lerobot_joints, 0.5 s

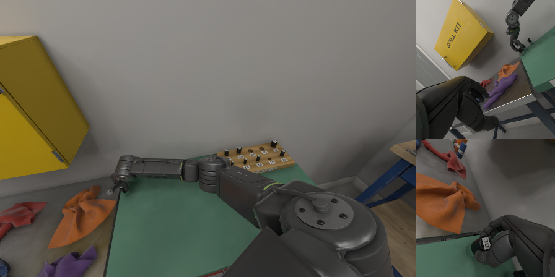R joints 56 14 -68 65 35 -55 35, 639 -27 871, 0 0 -100, 95 30 0, 23, tips 13 22 104, 20 58 105, 5 58 106, -8 34 53, -18 33 48. L joints -54 75 -26 143 -67 -64 111, 265 260 900, 50 0 -87, -87 0 -50, 39, tips 13 -14 105, 18 -66 105, 3 -65 105, -11 -65 102, -23 -67 92. Torso joints 782. Base. Head -40 40. Camera 118 -53 1462, 59 -49 -64, -64 -77 0
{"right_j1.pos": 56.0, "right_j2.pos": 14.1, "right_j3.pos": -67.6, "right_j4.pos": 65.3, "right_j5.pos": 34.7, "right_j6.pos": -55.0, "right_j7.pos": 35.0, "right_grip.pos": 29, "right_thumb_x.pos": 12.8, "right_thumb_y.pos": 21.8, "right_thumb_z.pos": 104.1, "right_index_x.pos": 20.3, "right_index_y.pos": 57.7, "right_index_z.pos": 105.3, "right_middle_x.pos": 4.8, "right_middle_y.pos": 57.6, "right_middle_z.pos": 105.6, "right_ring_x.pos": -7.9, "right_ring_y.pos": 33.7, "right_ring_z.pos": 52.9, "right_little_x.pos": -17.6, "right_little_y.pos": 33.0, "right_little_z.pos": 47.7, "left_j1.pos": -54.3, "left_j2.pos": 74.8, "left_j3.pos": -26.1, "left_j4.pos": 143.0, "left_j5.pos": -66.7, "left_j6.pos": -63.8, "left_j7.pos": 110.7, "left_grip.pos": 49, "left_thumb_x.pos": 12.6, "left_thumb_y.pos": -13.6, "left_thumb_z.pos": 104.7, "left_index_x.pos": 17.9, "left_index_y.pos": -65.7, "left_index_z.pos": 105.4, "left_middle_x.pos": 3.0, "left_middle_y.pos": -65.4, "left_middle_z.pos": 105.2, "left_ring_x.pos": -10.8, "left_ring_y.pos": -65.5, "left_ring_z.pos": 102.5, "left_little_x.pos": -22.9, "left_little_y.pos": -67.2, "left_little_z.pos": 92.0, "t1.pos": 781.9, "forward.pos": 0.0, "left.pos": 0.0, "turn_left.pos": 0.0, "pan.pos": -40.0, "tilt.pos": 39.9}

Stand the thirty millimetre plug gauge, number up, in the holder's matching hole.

{"right_j1.pos": 57.1, "right_j2.pos": 15.2, "right_j3.pos": -67.3, "right_j4.pos": 68.2, "right_j5.pos": 35.4, "right_j6.pos": -57.5, "right_j7.pos": 35.7, "right_grip.pos": 10, "right_thumb_x.pos": 14.2, "right_thumb_y.pos": 38.1, "right_thumb_z.pos": 99.3, "right_index_x.pos": 19.0, "right_index_y.pos": 47.9, "right_index_z.pos": 102.4, "right_middle_x.pos": 4.9, "right_middle_y.pos": 46.6, "right_middle_z.pos": 101.6, "right_ring_x.pos": -8.8, "right_ring_y.pos": 33.6, "right_ring_z.pos": 48.8, "right_little_x.pos": -17.6, "right_little_y.pos": 33.5, "right_little_z.pos": 43.6, "left_j1.pos": -54.3, "left_j2.pos": 74.6, "left_j3.pos": -26.2, "left_j4.pos": 142.9, "left_j5.pos": -66.9, "left_j6.pos": -63.8, "left_j7.pos": 110.7, "left_grip.pos": 49, "left_thumb_x.pos": 12.7, "left_thumb_y.pos": -13.3, "left_thumb_z.pos": 104.7, "left_index_x.pos": 17.9, "left_index_y.pos": -65.8, "left_index_z.pos": 105.4, "left_middle_x.pos": 3.1, "left_middle_y.pos": -65.7, "left_middle_z.pos": 105.1, "left_ring_x.pos": -10.8, "left_ring_y.pos": -65.5, "left_ring_z.pos": 102.5, "left_little_x.pos": -22.9, "left_little_y.pos": -67.3, "left_little_z.pos": 92.0, "t1.pos": 782.6, "forward.pos": 0.0, "left.pos": 0.1, "turn_left.pos": 0.0, "pan.pos": -40.0, "tilt.pos": 39.9}
